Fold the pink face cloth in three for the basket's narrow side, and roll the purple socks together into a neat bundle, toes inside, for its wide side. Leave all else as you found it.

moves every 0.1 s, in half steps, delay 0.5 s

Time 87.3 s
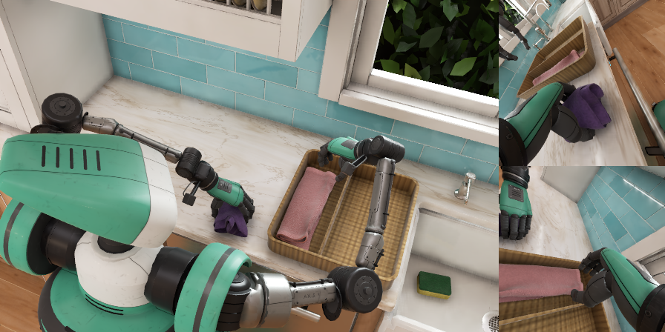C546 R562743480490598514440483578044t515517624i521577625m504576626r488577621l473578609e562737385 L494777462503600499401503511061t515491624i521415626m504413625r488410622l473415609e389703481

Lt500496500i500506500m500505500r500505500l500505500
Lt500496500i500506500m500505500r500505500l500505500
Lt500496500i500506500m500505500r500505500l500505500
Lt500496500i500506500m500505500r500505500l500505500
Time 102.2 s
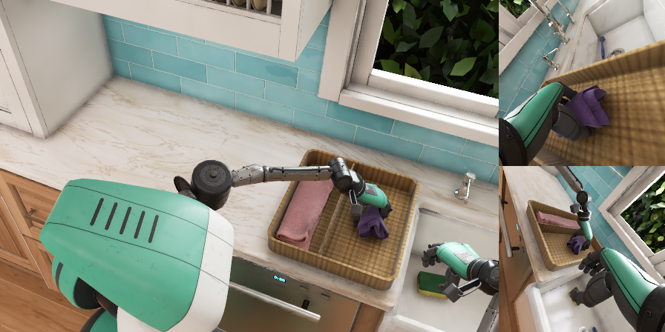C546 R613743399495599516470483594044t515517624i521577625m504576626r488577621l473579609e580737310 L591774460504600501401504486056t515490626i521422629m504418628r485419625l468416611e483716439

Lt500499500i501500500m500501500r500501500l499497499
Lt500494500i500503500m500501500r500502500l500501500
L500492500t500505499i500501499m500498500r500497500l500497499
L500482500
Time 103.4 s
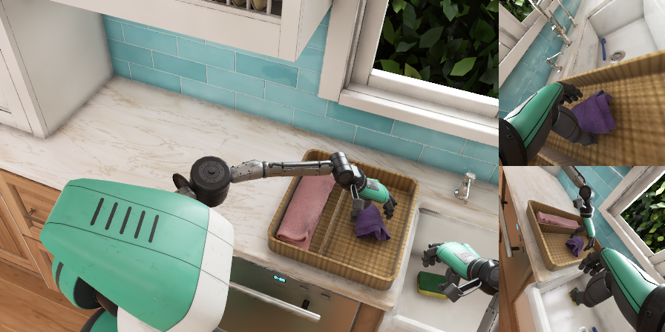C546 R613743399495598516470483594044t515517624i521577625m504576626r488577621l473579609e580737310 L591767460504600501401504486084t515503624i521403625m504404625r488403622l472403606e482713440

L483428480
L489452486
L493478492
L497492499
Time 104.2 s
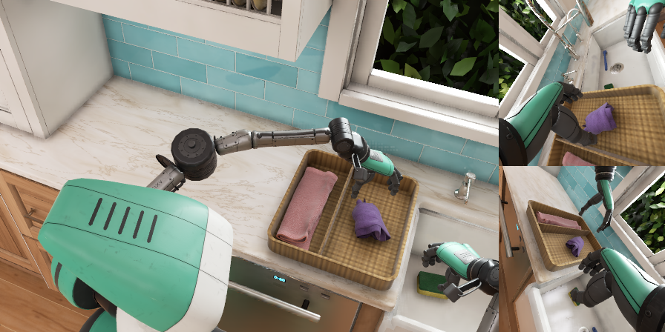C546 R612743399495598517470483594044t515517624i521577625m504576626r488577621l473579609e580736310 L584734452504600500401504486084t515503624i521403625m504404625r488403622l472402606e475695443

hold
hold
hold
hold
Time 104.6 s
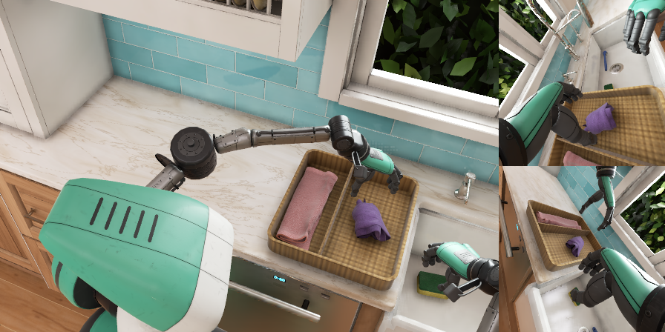C546 R613743399495599516470483594044t515517624i521577625m504576626r488577621l473579609e580736310 L584733452503600500401503486084t515503624i521403625m504404625r488403622l472402606e474694443

hold
hold
hold
hold
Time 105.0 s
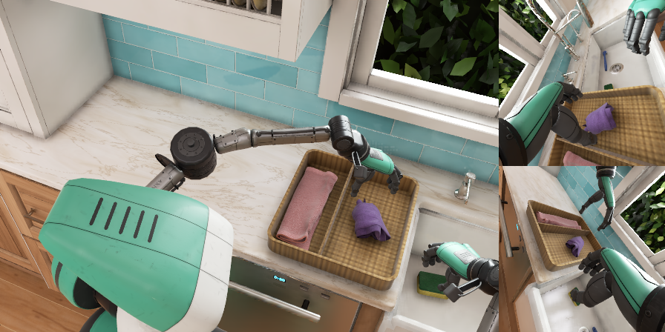C546 R613743399495598516470483594044t515517624i521577625m504576626r488577621l473579609e580736310 L584733452503600500401503486084t515503624i521403625m504404625r488403622l472402606e474694443

hold
hold
hold
hold
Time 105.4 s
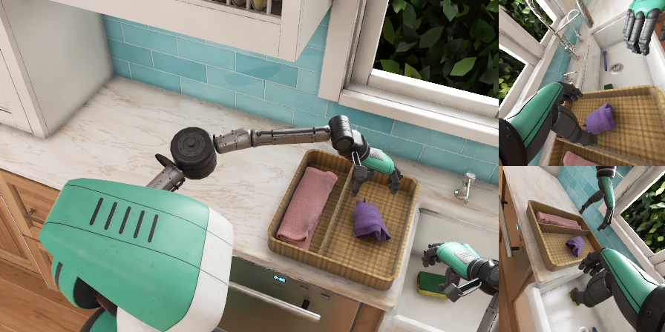C546 R613743399495598516470483594044t515517624i521577625m504576626r488577621l473579609e580736310 L584733452503600500401503486084t515503624i521403625m504404625r488403622l472402606e474694443

done
